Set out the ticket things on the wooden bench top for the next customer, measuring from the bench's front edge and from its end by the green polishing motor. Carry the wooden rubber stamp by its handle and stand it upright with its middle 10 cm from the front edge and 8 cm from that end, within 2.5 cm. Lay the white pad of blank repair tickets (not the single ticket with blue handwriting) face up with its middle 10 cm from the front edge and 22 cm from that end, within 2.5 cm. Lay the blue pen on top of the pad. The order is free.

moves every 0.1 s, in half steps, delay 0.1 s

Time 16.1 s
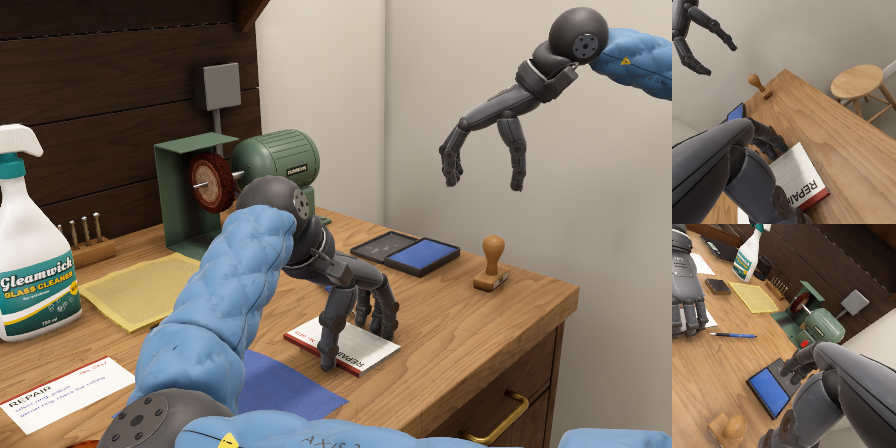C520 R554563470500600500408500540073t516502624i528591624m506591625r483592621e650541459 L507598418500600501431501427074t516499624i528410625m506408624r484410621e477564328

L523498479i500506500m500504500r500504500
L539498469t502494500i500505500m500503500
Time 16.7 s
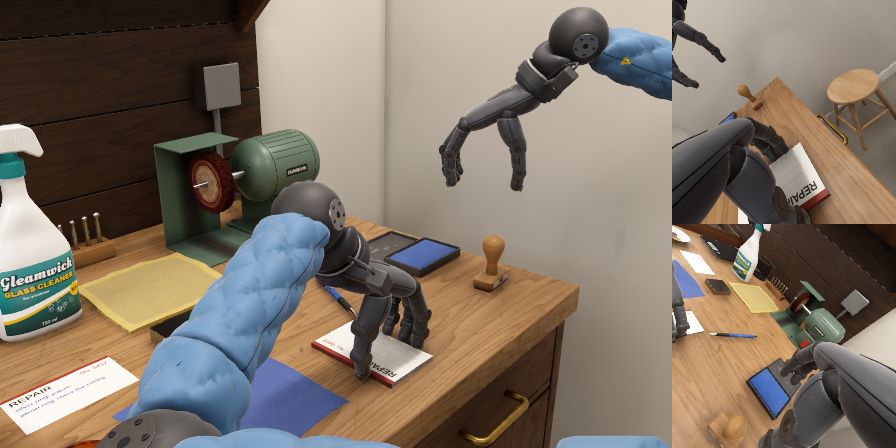C520 R554563469500600500408500540073t516502624i528591624m506591625r483592621e650541459 L519597413501600502431502427071t517498623i527411624m506410624r484414621e477566327

L554498545m500501500r500499500
L547498552
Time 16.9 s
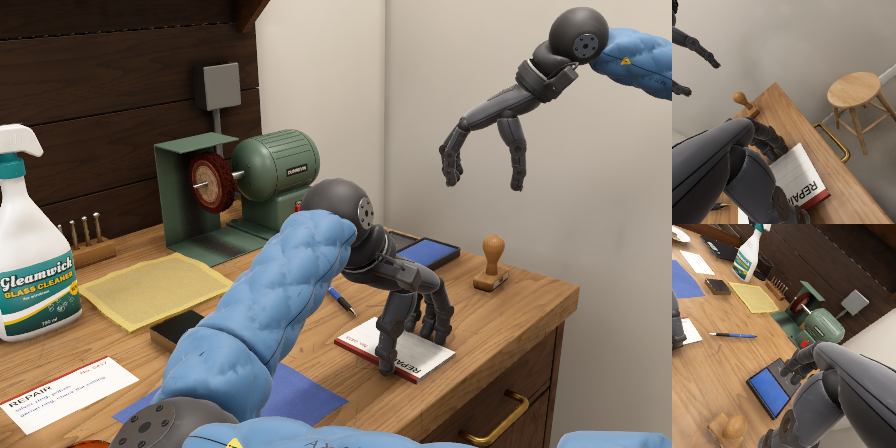C520 R554563470500600500408500540073t516502624i528591624m506591625r483592621e650541459 L526597417501600501431502428071t517498624i527411624m506410624r484414621e481566333

L545498553
L539498548e537488550
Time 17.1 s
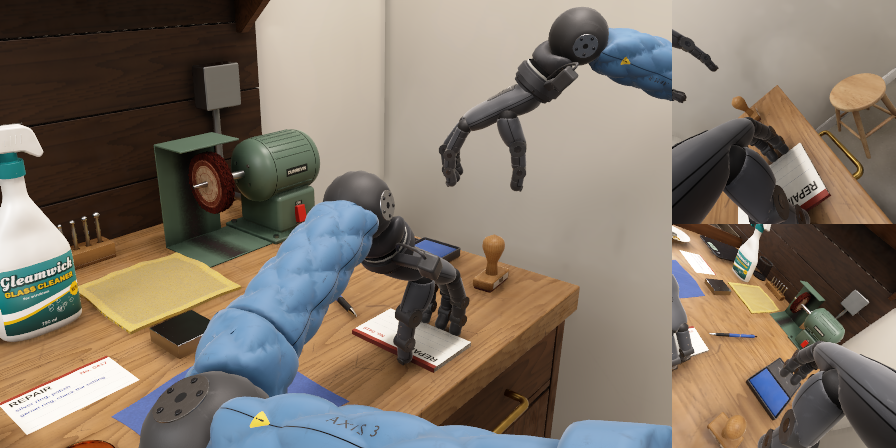C520 R554563470500600500408500540073t516502624i528591624m506591625r483592621e649541459 L531597423501600501431501428071t517497624i527411624m506410624r484414621e485565339

L535498540
L524498528r500501500
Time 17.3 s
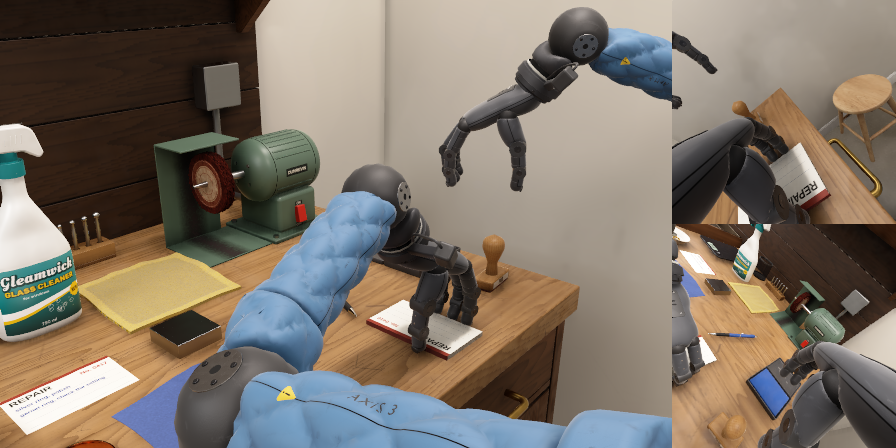C520 R554563470500600500408500540073t516502624i528591624m506591625r483592621e649541459 L535597429501600501431501428071t517497624i527411624m506410624r484414621e489564344

L515498518
L509498509
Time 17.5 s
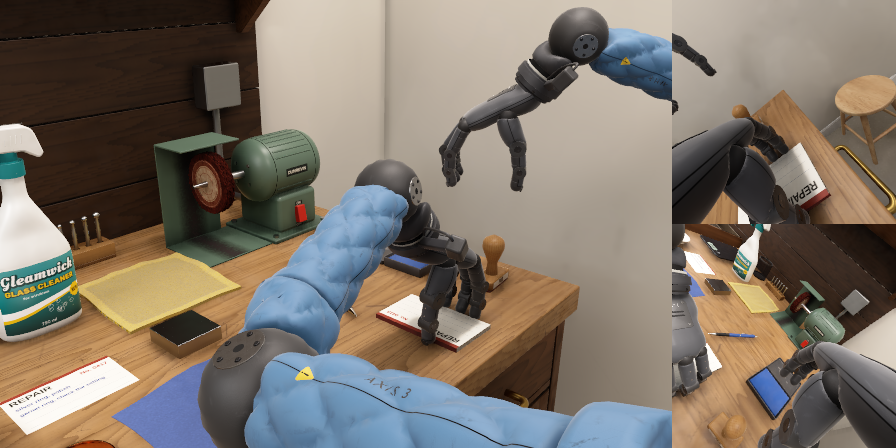C520 R554563470500600500408500540073t516502624i528591624m506591625r483592621e649541459 L538597432501600501431501428071t517497624i527411624m506410624r484414621e491563346

hold
hold
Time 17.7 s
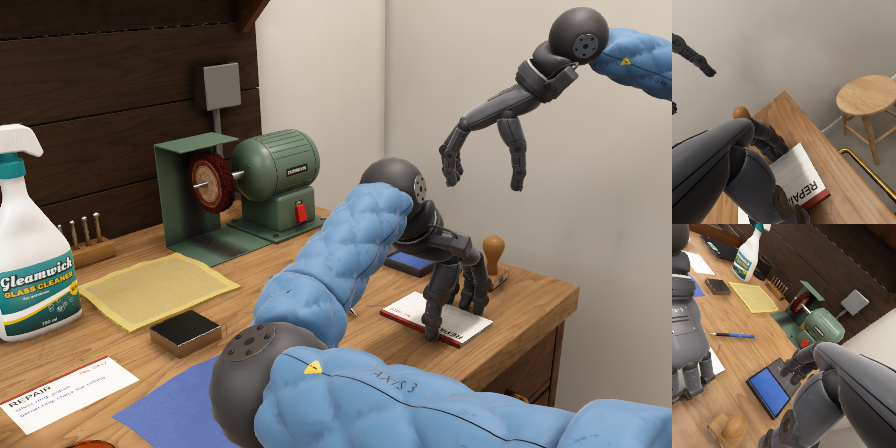C520 R554563470500600500408500540073t516502624i528591624m506591625r483592621e649541459 L538597433501600501431502428071t517497624i527411624m506410624r484414621e491563347

hold
Ri500501501m500499500
Rt500497500i500505501m500487497r501493499
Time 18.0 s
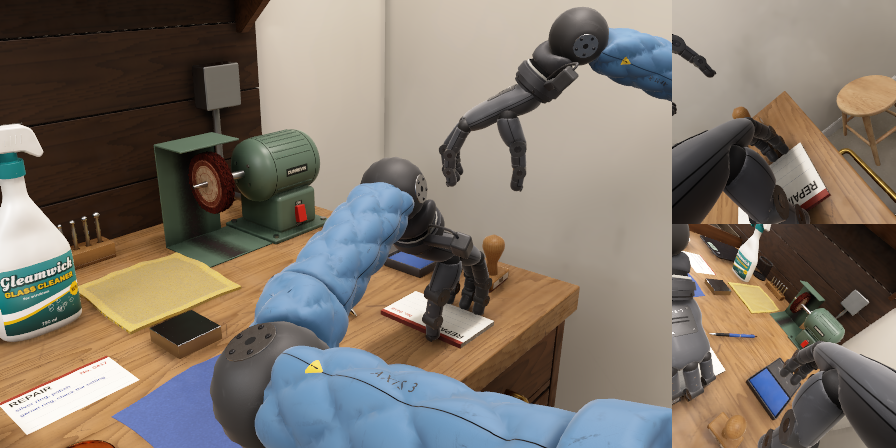C520 R554563470500600500408500540073t516502624i528591625m506591625r483592621e649541459 L538597433501600502431502428071t517497624i527411624m506410624r484415621e491563347

Rt500492499i501509500m500466482r502475492
Rt500488499i501511499m500458464r503455471
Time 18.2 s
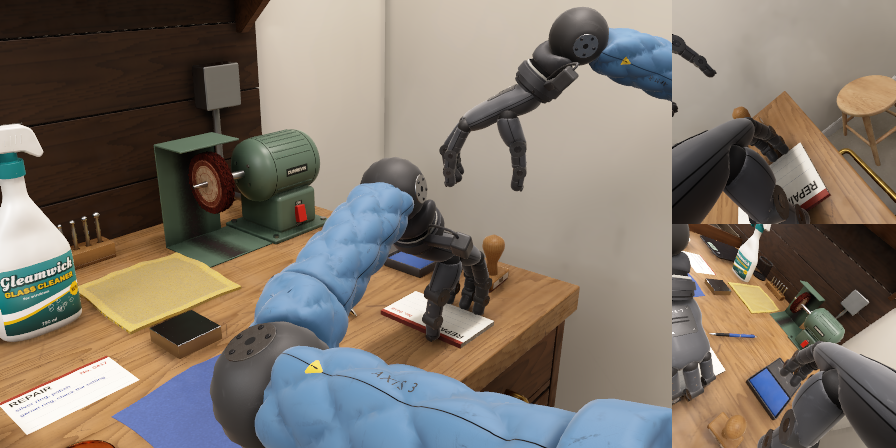C520 R554563470500600500408500540071t516499624i528596625m506577621r484583620e650541459 L538597433501600502431502428071t517497624i527411624m506410624r484415621e491563347

Rt501488498i501509498m500467455r503457451
hold
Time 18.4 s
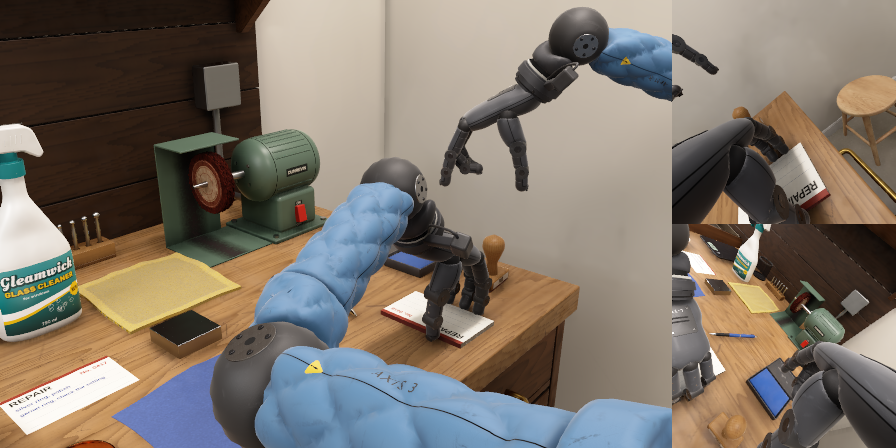C520 R554563470500600500408500540069t516490623i529603624m506548592r487548594e650541459 L538597433501600502431502428071t517497624i527411624m506410624r484415621e491563347

hold
Rt500499500m500499495
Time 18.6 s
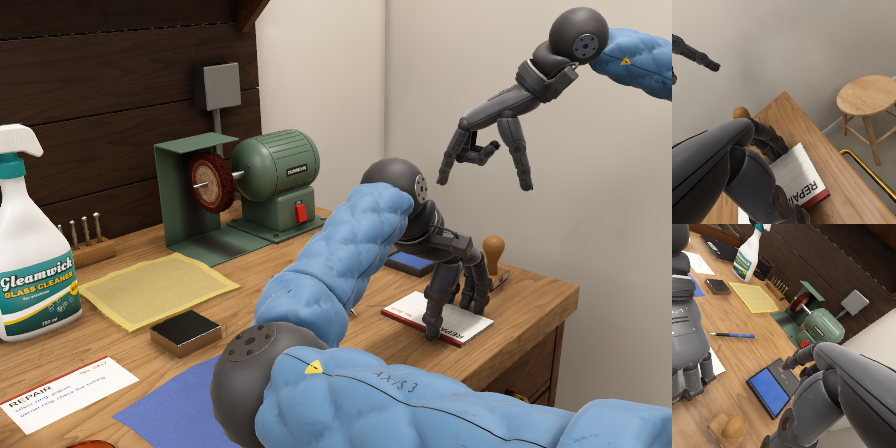C520 R554563470500600500408500540070t517487622i529605624m506544577r487540572e650541459 L538597433501600502431502428071t517497624i527411624m506410624r484415621e491563347

Rr500500495
hold
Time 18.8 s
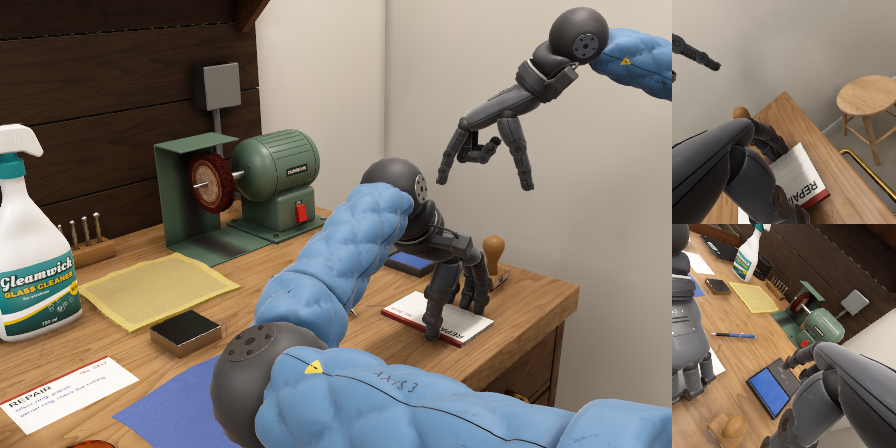C520 R554563470500600500408500540071t517487622i529605623m506544575r487540570e650541459 L538597433501600502431502428071t517497624i527411624m506410624r484415621e491563347

hold
R487504494500496500500t500504501i499491502e490496502 Lt500496500i500502500
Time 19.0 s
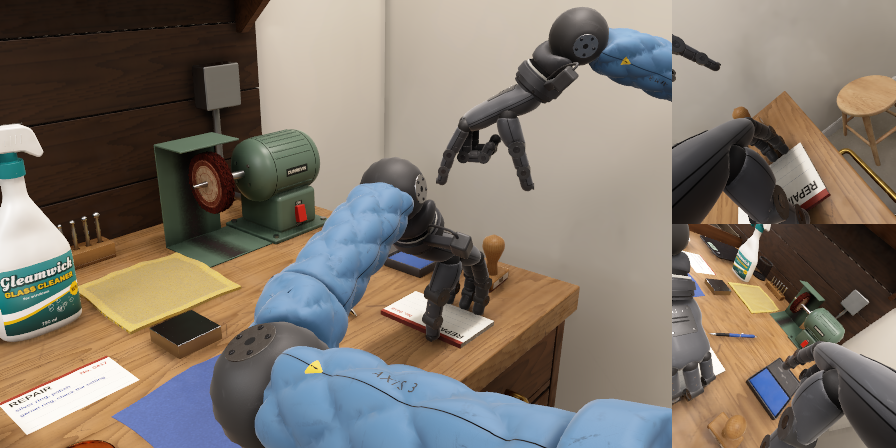C520 R554563470500600500408500540071t517487622i529605623m506544575r487540567e650541459 L538597433501600502431502428071t517497624i527411624m506410624r484415621e491563346

R471512490500494500500t500509502i499485502 L500494498t500499500i500501500m500501500
R456518485502492500500t500511502i499484498 L499478496t500501500i500499500m500499500r500499500
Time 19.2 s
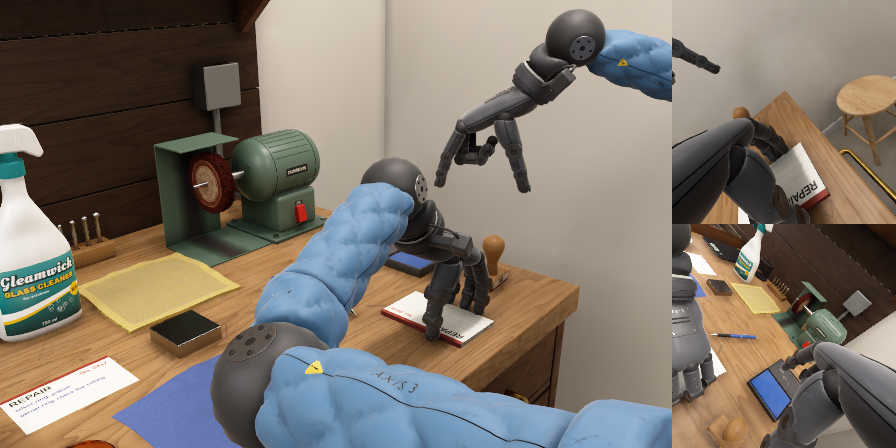C520 R551564469500600500407500537063t517491623i528597625m506544575r487540567e647541460 L538597433501600501431502428071t517497624i527410624m506410624r484415621e491563347

R448524482502490500500t500512501i499488494 L495458493t500502500i500498500m500498500r500498500
R440528479500490500500t500511495i500489487 L483438481t500506500i501493500m500494500r499492500
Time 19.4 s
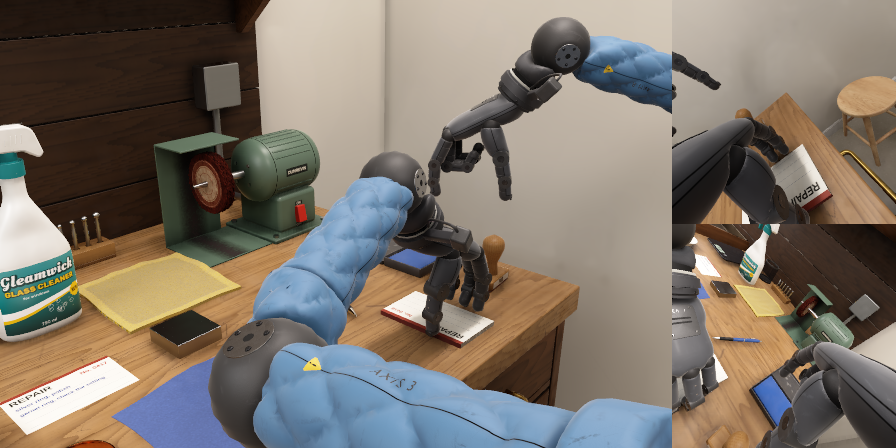C520 R545567467500600500406500534051t517498624i527587622m506544575r487540567e643541460 L538593432501600502431502428072t517498624i528410624m506409624r484414621e491561347

R437530478500490502500t500510492i500489486 L469428467t500510500i501489500m500490500r499485500
R435530476500488502500t500510486i499490490 L449436450t500508500
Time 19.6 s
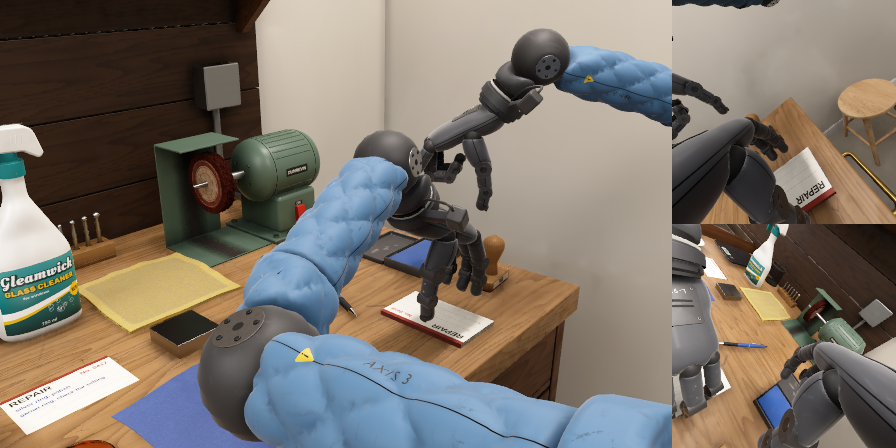C520 R538571465500600500405500530039t517506621i527579613m506544575r487540567e636543461 L534586429501600502431502428082t517503624i528404625m506404624r483407621e488558345

R437530478502488500500t500511487i499490496 L437448438e453480448
R437532478502488500500t500511491 L431456431e452482440
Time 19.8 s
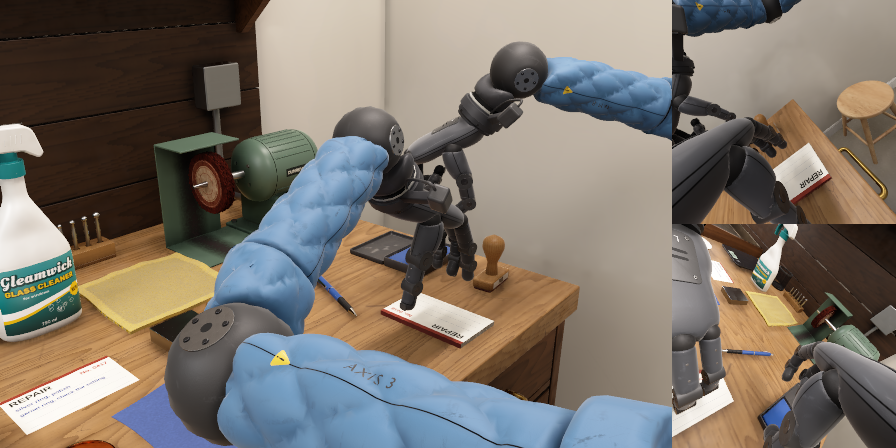C520 R531575463500600500403500525030t518512612i526574609m506544575r487540567e630544461 L527580423501600502431502427091t516507624i529399624m506400624r483400621e482556339

R437530478500488500500t500511496 L431458431
R436530480500488500500t500508499i500496500 L431460433
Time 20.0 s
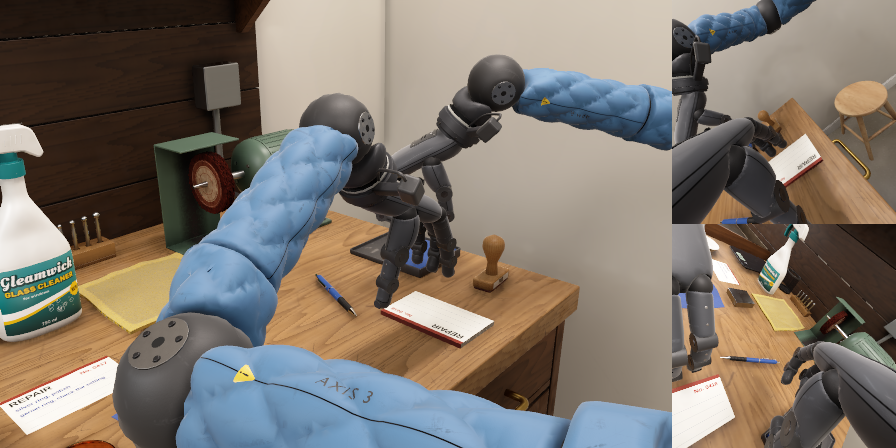C520 R524578461500600500402500521021t518519608i526570609m506544575r487540567e624545461 L520576416501600502431502428092t516507624i529399624m506399624r483399621e477554332

R436532480502488502500t500501499i500498499r500500499 L431460435
R437530478502488502500t500498500i500498500 L435460438
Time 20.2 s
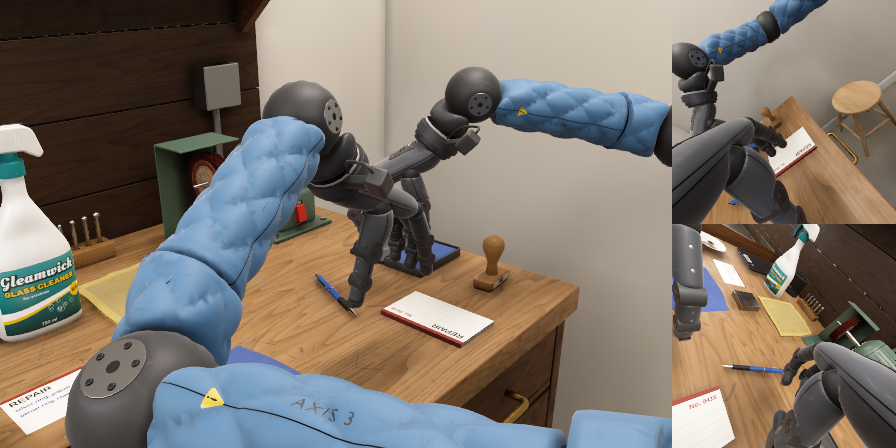C520 R516582459500600500401500516017t518523608i526568609m506544575r487540567e617547460 L512571409501600502431502428092t516507624i529399624m506399624r483399621e473554325

R438528479500488500500t500501500 L442464441
R442526481500490500500t500503500 L456472455
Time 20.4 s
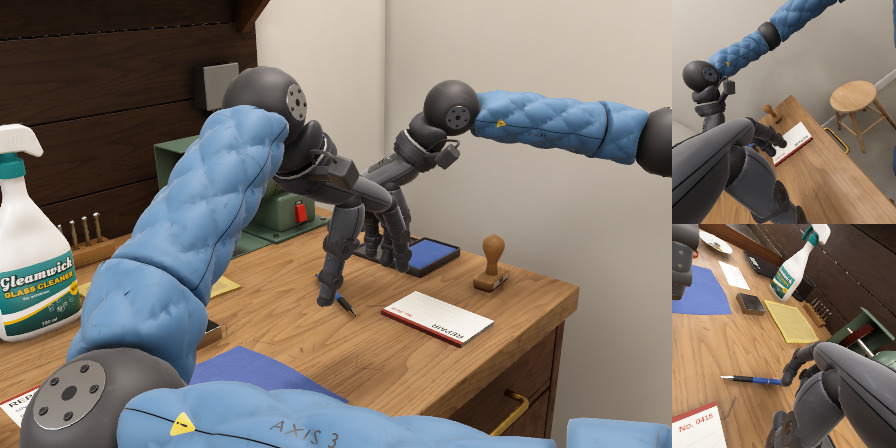C520 R509586457500600500401500512018t517521608i526568609m506544575r487540566e610549458 L505567402501600502431502428092t516507624i529399624m506399624r483399621e471553319

R450524484502492502500t500504500 L472482472
R463518488502494502500t500502499i500497499 L488490486
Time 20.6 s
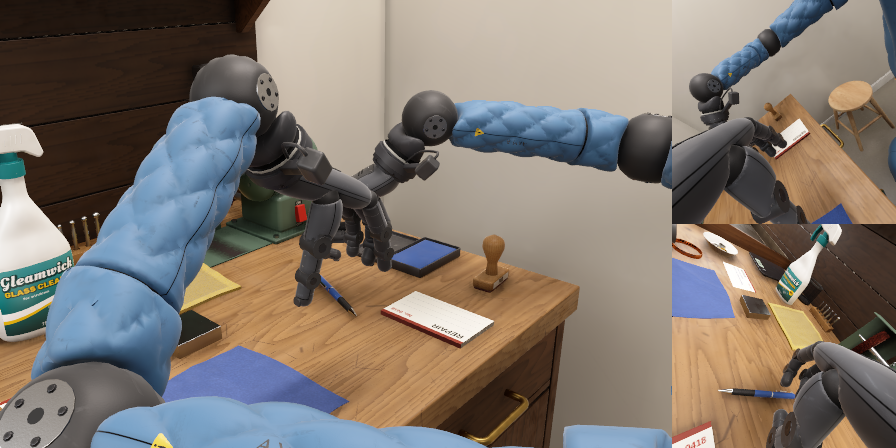C520 R503589456500600500400500508015t518524608i526567609m506544575r487540566e605550457 L502566399501600502431502428092t516507624i529399624m506399624r483399621e469552316

R477512491500494500500t500501500i500499500r500500501
R489504494i500498499r500500501
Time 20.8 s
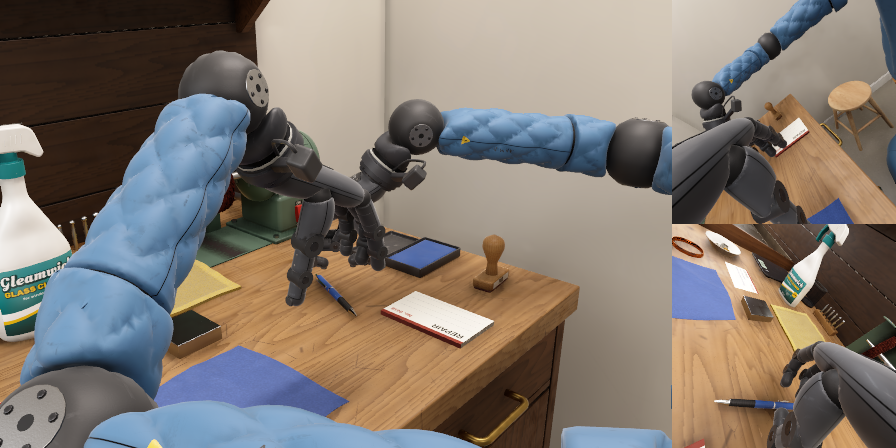C520 R500590455500600500400500506014t518525607i526566609m506544575r487540566e602551455 L501565399501600502431502428092t516507624i529399624m506399624r483399621e469552316

Rt500501500i500501500
R502496498
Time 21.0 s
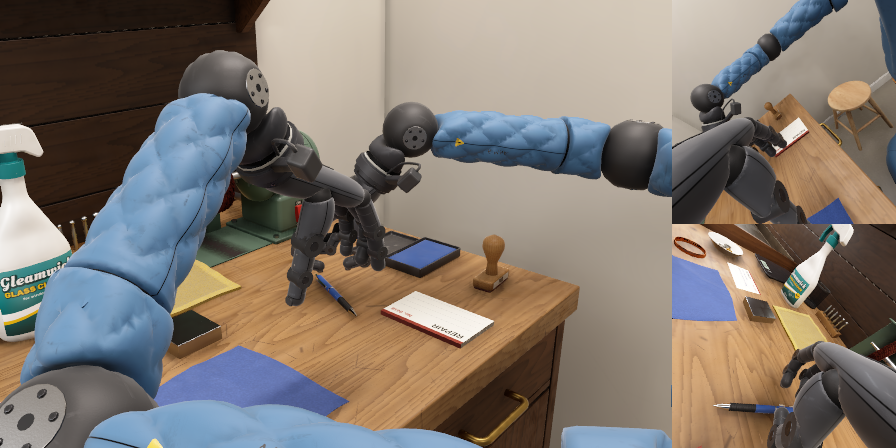C520 R500591455500600500400500506013t518526607i526566609m506544575r487540567e601551455 L501565399501600502431502428092t516507624i529399624m506399624r483399621e469552316

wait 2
L500496498
hold
R504496499
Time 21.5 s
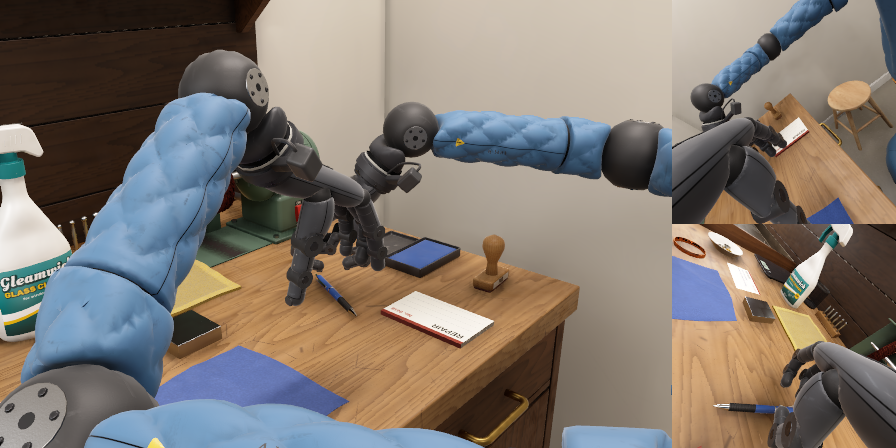C520 R500591455500600500400500506013t518526607i526567609m506544575r487540567e601551455 L501565399501600502431502428092t516507624i529399624m506399624r483399621e469552316

L502498498
hold
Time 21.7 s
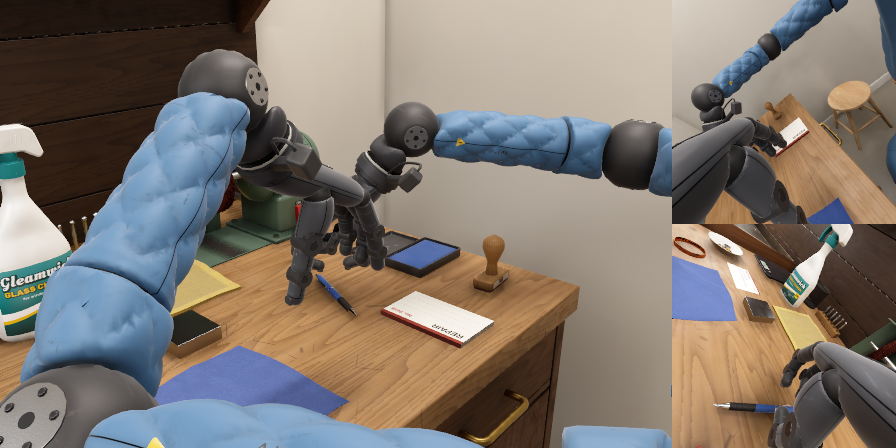C520 R500591455500600500400500506013t518526607i526567609m506544575r487540567e601551455 L501565399501600502431502428092t516507624i529399624m506399624r483399621e469552316

hold
R500512498
R502530498
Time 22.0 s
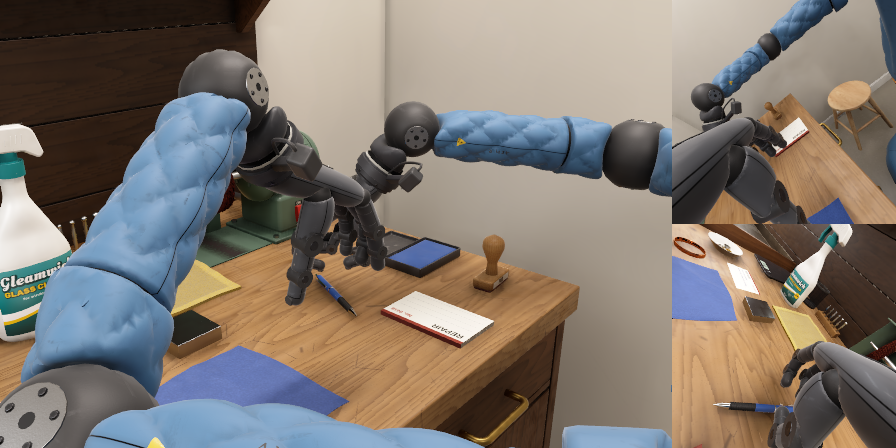C520 R500591455500600500400500506013t518526607i526567609m506544575r487540567e601551455 L501565399501600502431502428092t516507624i529399624m506399624r483399621e469552316

R502542498
R502544498
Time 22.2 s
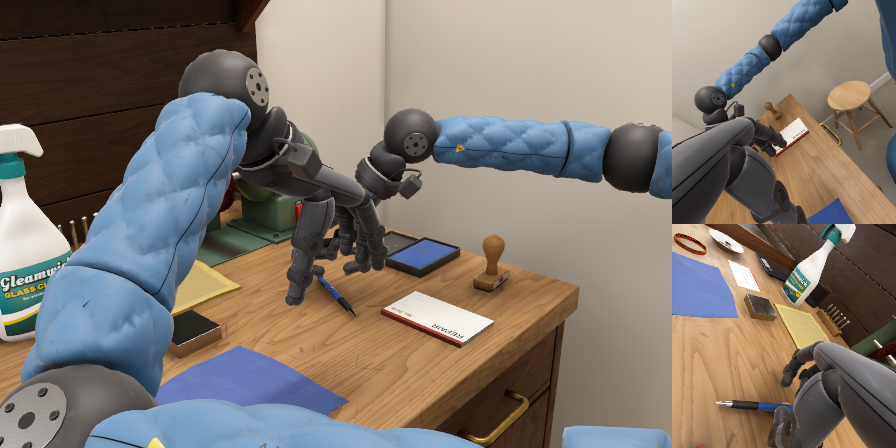C520 R500595455500600500400500506013t518526607i526567609m506544575r487540567e602554455 L501565399501600502431502428092t516507624i529399624m506399624r483399621e469552316

R502534498
R502520498
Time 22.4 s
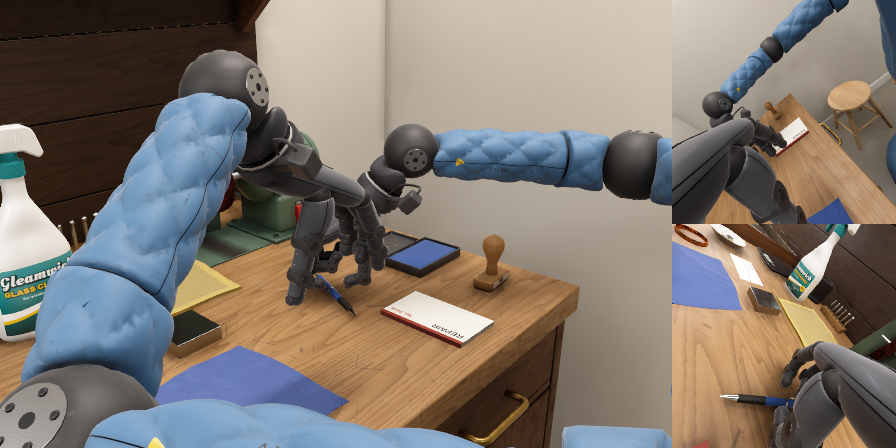C520 R500600455500600500400500506013t518526607i526567609m506544575r487540567e602556455 L501565399501600502431502428092t516507624i529399624m506399624r483399621e469552316

hold
R500500498
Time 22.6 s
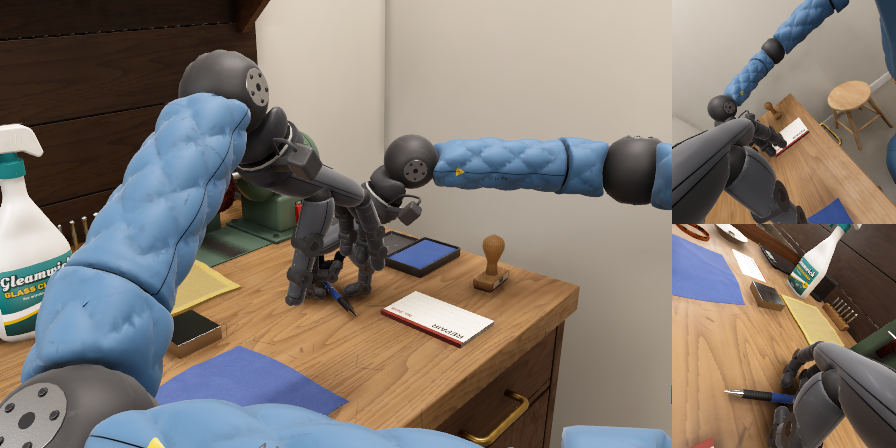C520 R500602455500600500400500506013t518526607i526566608m506544575r487540567e602556455 L501565399501600502431502428092t516507624i529399624m506399624r483399621e469552316

Ri500501501
hold
Rt500502501i500498501
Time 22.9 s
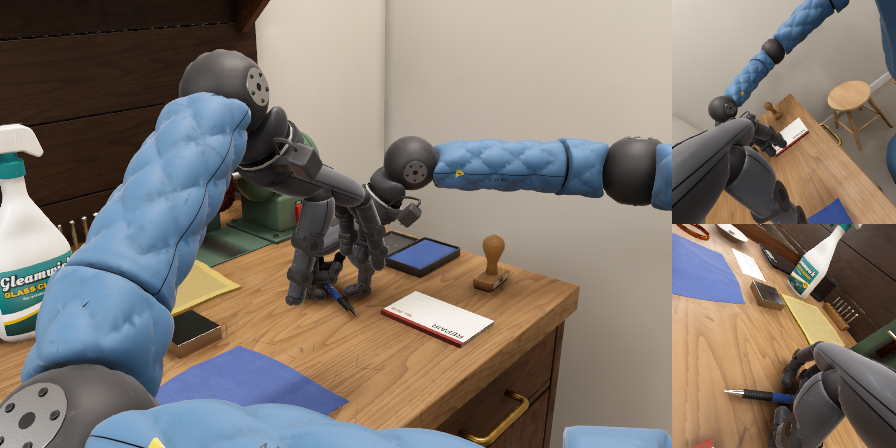C520 R500602455500600500400500506013t518526607i526566609m506544575r487540567e602556455 L501565399501600502431502428092t516507624i529399624m506399624r483399621e469552316

R502500498t500505500i500496500
Ri500495500
Ri500495500
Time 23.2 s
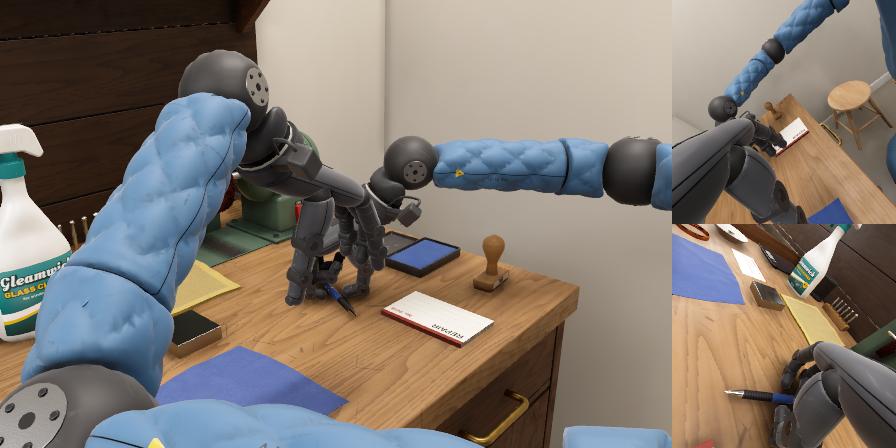C520 R500602455500600500400500506008t518529607i525563609m506544575r487540567e602556455 L501565399501600502431502428092t516507624i529399624m506399624r483399621e469552316

Ri500496500
Ri500496500
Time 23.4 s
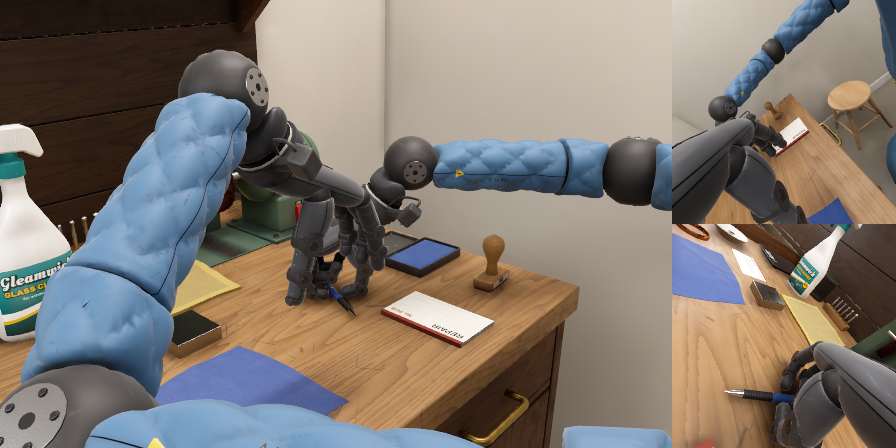C520 R500602455500600500400500506005t518531607i525560608m506544575r487540567e602556455 L501565399501600502431502428092t516507624i529399624m506399624r483399621e469552316

Rt500502500i500496500
Ri499496501
